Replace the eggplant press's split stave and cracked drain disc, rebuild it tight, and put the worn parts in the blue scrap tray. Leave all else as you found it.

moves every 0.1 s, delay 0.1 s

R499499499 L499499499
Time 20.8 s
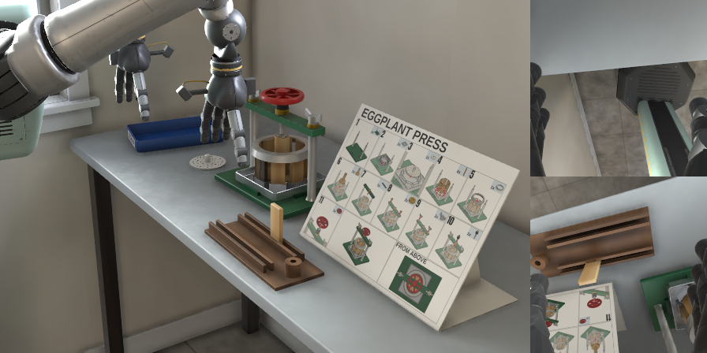C523 R481638621500600500461500592126t500425645i523574647m500574647r477574647e480541550 L425643697499600500538500408126t500576645i523426647m500426647r477426647e366550735

R499497499 L499497499
R499492499e500493501 L499491499e502492500
R500485498e501485501 L500484498e503484500
R500478498e501480501 L500478498e503478500
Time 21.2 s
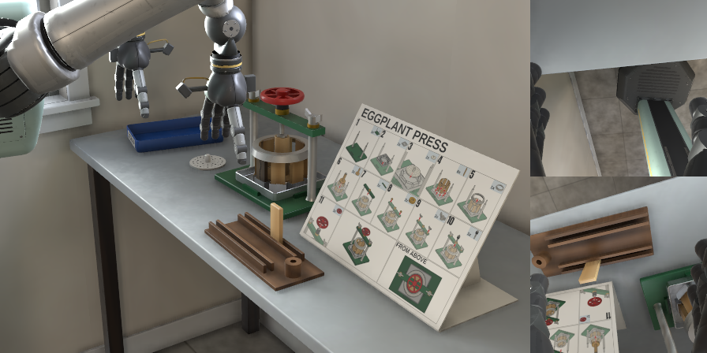C523 R481635621500600500461500592126t500425645i523574647m500574647r477574647e480537550 L425639697499600500538500408126t500576645i523426647m500426647r477426647e366546735

R499473498e500477500 L499473498e501476499
R499472499e499476500 L499472499e500476499
R499476499e500479501 L499476499e501478499
R499480499e501481501 L499480499e502480500
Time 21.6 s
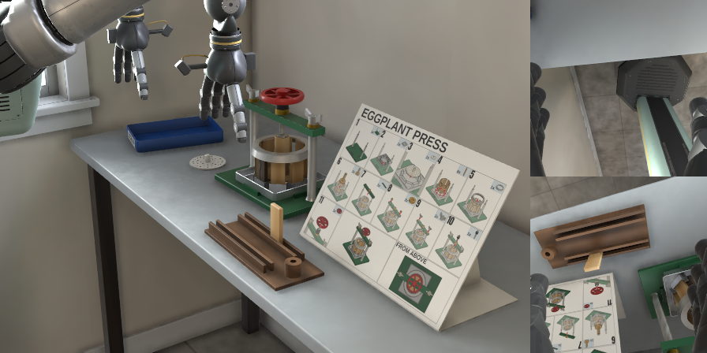C523 R481625621500600500461500592126t500425645i523574647m500574647r477574647e479529549 L425629697499600500538500408126t500576645i523426647m500426647r477426647e365539735

R500479499e500480501 L500479499e503479500
R500479498e500480501 L500479499e502480500
R499480498e500481501 L499479499e502480500
R499480498e501481501 L499479498e502479500
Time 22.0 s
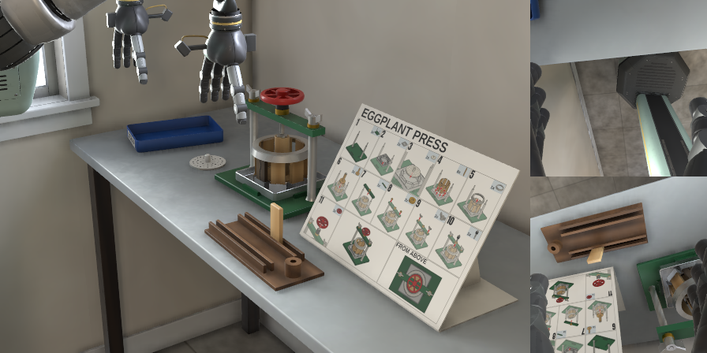C523 R481615621500600500461500592126t500425645i523574647m500574647r477574647e479518549 L425619698499600500538500408126t500576645i523426647m500426647r477426647e365528735

R499481499e501481501 L499480498e503479500
R499485499e502483502 L499485499e504481500
R499493498 L499493499
hold
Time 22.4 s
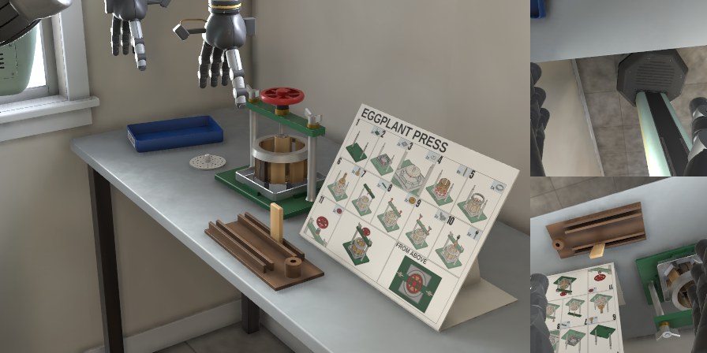C523 R481609620500600500461500592126t500425645i523574647m500574647r477574647e480511550 L425613697499600500538500408126t500576645i523426647m500426647r477426647e366520735

hold
hold
hold
hold
B504498504
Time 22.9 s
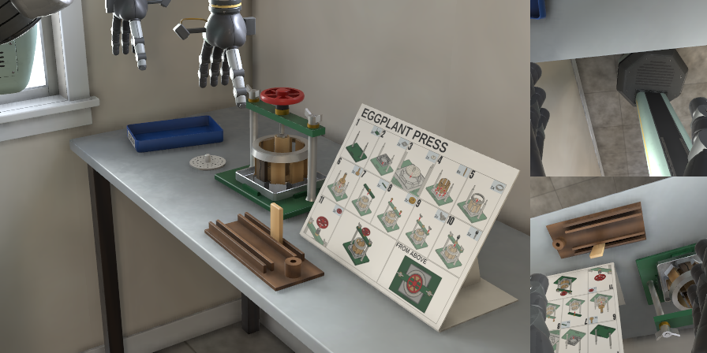C523 R481609620500600500461500592126t500425645i523574647m500574647r477574647e480512550 L425613697499600500538500408126t500576645i523426647m500426647r477426647e366520735

B512492513
B522486523
B532481532
B540476540
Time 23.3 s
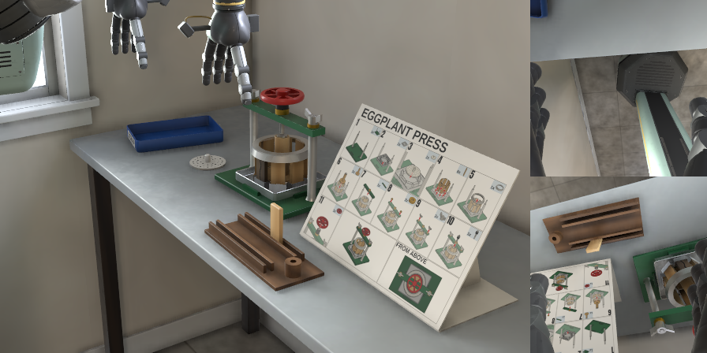C523 R486609625500600500456500590126t500425645i523574647m500574647r477574647e492512556 L427613699500600500543500410126t500576645i523426647m500426647r477426647e368520733

B546473546
B550471550
B552470553
B551470553
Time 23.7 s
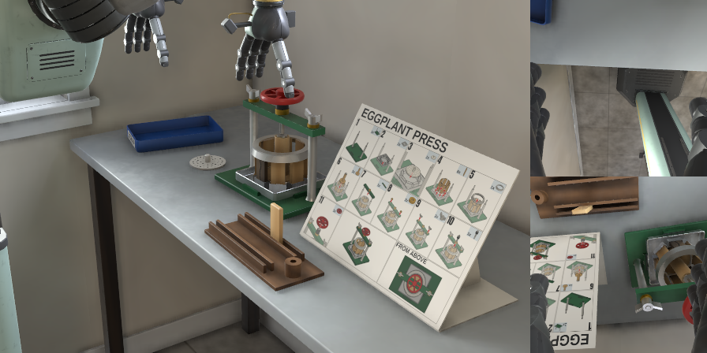C523 R506609640500600500444500583126t500425645i523574647m500574647r477574647e521512573 L436613705499600500555500417126t500576645i523426647m500426647r477426647e371520730

B549472550
R499499499 B543475544
B537478538
B530482531
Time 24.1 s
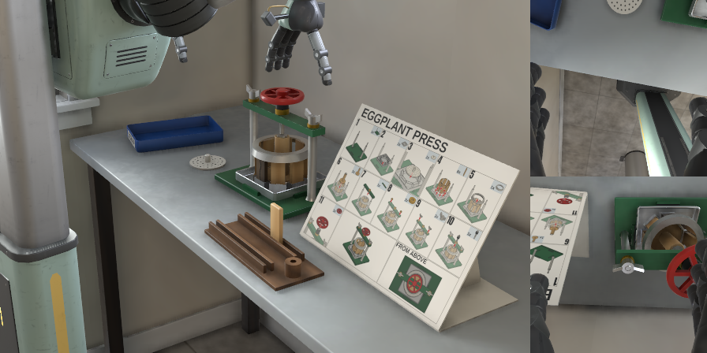C523 R520609656500600500434500575126t500425645i523574647m500574647r477574647e540512588 L442614711499600500566500425126t500576645i523426647m500426647r477426647e373520728

B520488521
B509494510
hold
hold
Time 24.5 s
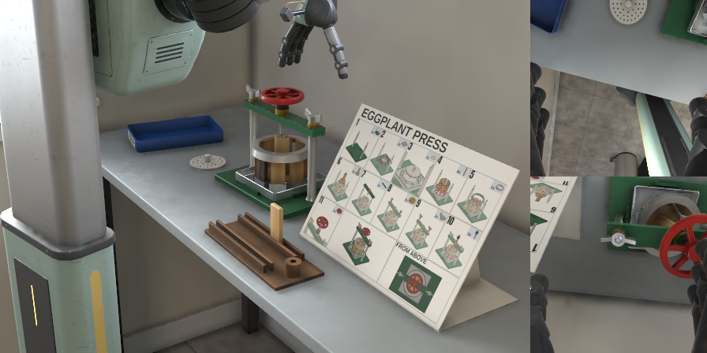C523 R526609665500600500429500570126t500425645i523574647m500574647r477574647e550511598 L445614714499600499571500429126t500576645i523426647m500426647r477426647e374521726

hold
hold
hold
hold
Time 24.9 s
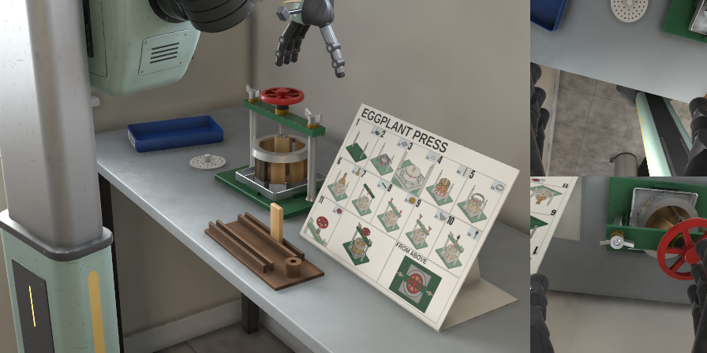C523 R524609664500600500429500570126t500425645i523574647m500574647r477574647e550512598 L443613714500600500571500429126t500576645i523426647m500426647r477426647e375520726

hold
hold
hold
hold
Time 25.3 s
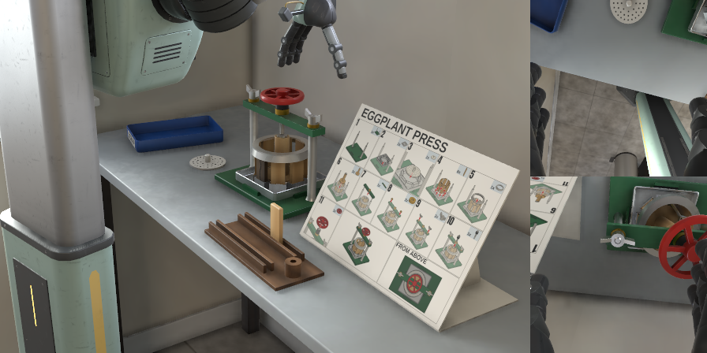C523 R525609664500600500429500570126t500425645i523574647m500574647r477574647e550512598 L444613714499600500571500429126t500576645i523426647m500426647r477426647e375520726

Lt500503499i500497499m500497499r500497499
Lt500511494i500489495m500489495r500489495
Lt500519487i500480488m500480488r500480488
Lt500522483i500480487m500480487r500480487
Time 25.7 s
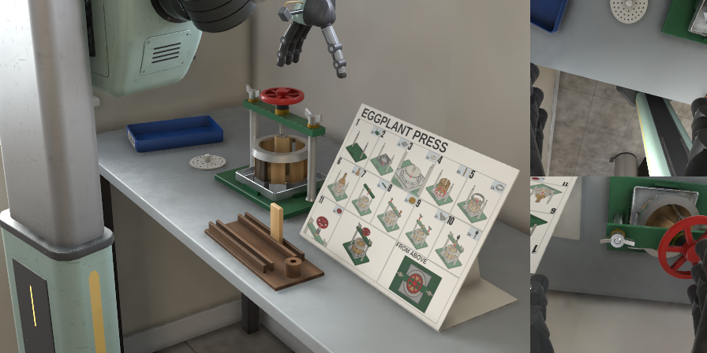C523 R525609664500600500429500570126t500425645i523574647m500574647r477574647e550512598 L444613714499600500571500429126t500581642i523419644m500419644r477419644e375520726

Lt500518485i500482487m500482487r500482487
hold
Lt500506494i500494495m500494495r500494495
hold
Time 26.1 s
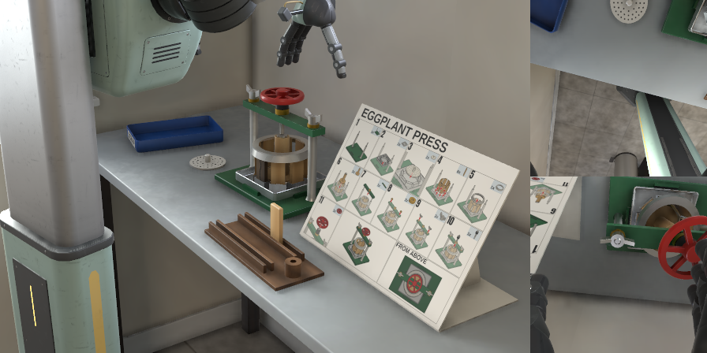C523 R525609664500600500429500570126t500425645i523574647m500574647r477574647e550512598 L444613714499600500571500429126t500600628i523400631m500400631r477400631e375520726

hold
Rt500497499i500503499m500503499r500503499
Rt500489493i500511494m500511494r500511494
Rt500480486i500521488m500521488r500521488
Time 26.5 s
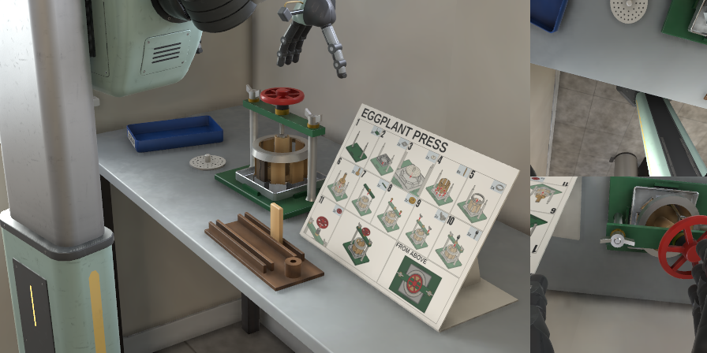C523 R525609664500600500429500570126t500422644i523577645m500577645r477577645e550512598 L444613714499600500571500429126t500602625i523398629m500398629r477398629e375520726

Rt500477482i500524484m500524484r500524484
Rt500481485i500518487m500518487r500518487
Ri500510492m500510492r500510492
hold
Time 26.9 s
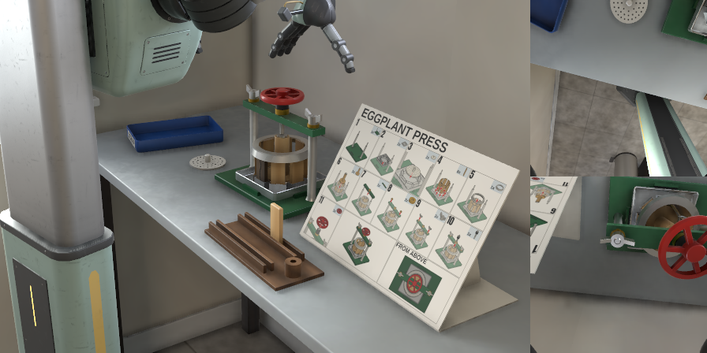C523 R525609664500600500429500570126t500401628i523599631m500599631r477599631e550512598 L444613714499600500571500429126t500602625i523398629m500398629r477398629e375520726

hold
R503502498500486500500t500502501i500499500m500499500r500499500 L506500498i500501500m500501500r500501500
R506504497500472500500t500506505i500495503m500495503r500495503 L512500498500501500500t500496504i500505503m500505503r500505503
R507504498500467500500t500509508i500492505m500492505r500492505 L518501498t500493507i500508505m500508505r500508505
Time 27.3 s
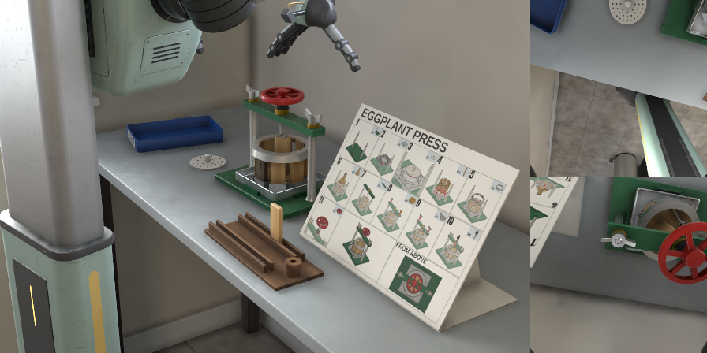C523 R526610664500600499416500554126t500400627i523599631m500599631r477599631e550512598 L446614714500600499570500429126t500602626i523401631m500401631r477401631e378520727

R507505498500467500500t500511509i500491506m500491506r500491506e498496500 L522501499500502500500t500490509i500509505m500509505r500509505
R505505498500466500500t500512509i500489507m500489507r500489507e497495501 L526501499t500488510i500510507m500510507r500510507
R503505498501466500500t500512509i500489508m500489508r500489508e498497501 L528501498500502500500t500487510i500511508m500511508r500511508
R502505498501466500500t500511508i500490507m500490507r500490507e498498501 L529502498501503500500t500487509i500512508m500512508r500512508
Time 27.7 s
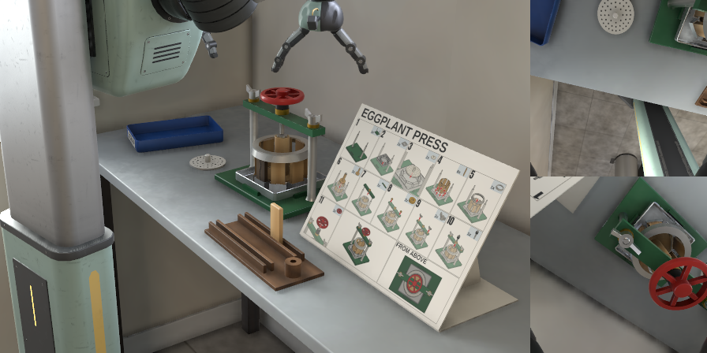C523 R528612664500600500401500513126t500410636i523589637m500589637r477589637e549510598 L456615714499600499569500427126t500592634i523411637m500411637r477411637e386518727

R502505497500467500500t500511507i500490506m500490506r500490506e497498502 L531502499501503499500t500487508i500512507m500512507r500512507
R502505498500467500500t500512506i500489506m500489506r500489506e497498503 L530501499500503499500t500488506i500512506m500512506r500512506
R502504499500467500500t500512504i500489504m500489504r500489504e497497503 L530501499500503499500t500488504i500512504m500512504r500512504
R501505499500466500500t500509502i500489502m500489502r500489502e497497503 L530502499500503499500t500491502i500510502m500510502r500510502
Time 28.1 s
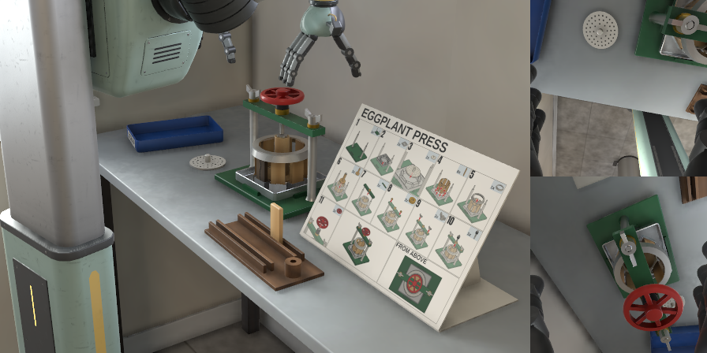C523 R529615664500600500407500463126t500423644i523577645m500577645r477577645e548509598 L469616714499600500565500424126t500578643i523425645m500425645r477425645e400516727

R501505498500466500500i500489501m500489501r500489501e497498503 L530503499500503500500t500495501i500509501m500509501r500509501
R501505498500467500500i500490500m500490500r500490500e497498503 L529504498500503500500i500509500m500509500r500509500
R501505499501467500500t500502500i500490500m500490500r500490500e496497504 L529505498501503499500t500498500i500510500m500510500r500510500
R501505498500467500500t500505500i500490500m500490500r500490500e501503503 L526507499501502499500t500494500i500510500m500510500r500510500
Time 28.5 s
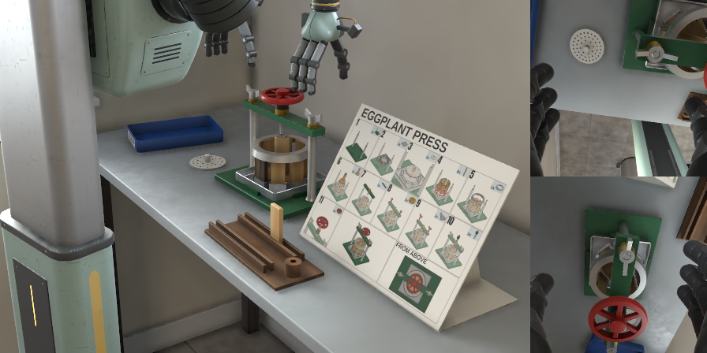C523 R530618664500600500442500419113t500430645i523561647m500561647r477561647e547507599 L484618714499600500561500421114t500571645i523440647m500440647r477440647e416516725

R500505498500467500500t500508500i500490500m500490500r500490500e504508502 L524509499500502499500t500491500i500511500m500511500r500511500
R500506499500466500500t500510500i500489500m500489500r500489500 L518512499500502499500t500489500i500511500m500511500r500511500
R500506499500466500500t500511499i500489500m500489500r500489500e503506503 L512513499t500489500i500511500m500511500r500511500
R499505499500466500500t500510499i500489500m500489500r500489500e505509503 L506512500t500490500i500511500m500511500r500511500
